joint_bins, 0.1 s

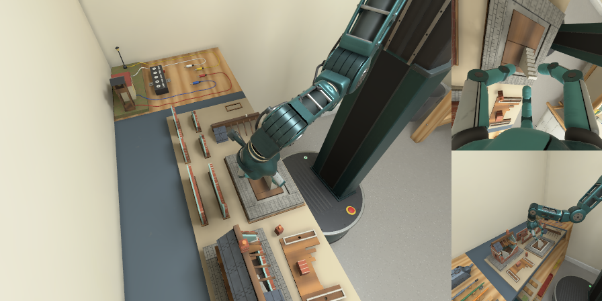R joints -22 25 78 -22 -91 -149, 467 118 125, -35 -11 -93, -90 30 31, 46, tips 0 -31 152, 27 16 153, -28 16 152. Torso joints 799. Base. Camera 707 403 705, -24 -55 -80, -90 44 -4

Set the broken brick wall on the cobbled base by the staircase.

127 121 138 120 136 141 74 128 127 128 128 128 128 127 129 128 128 128 128 128
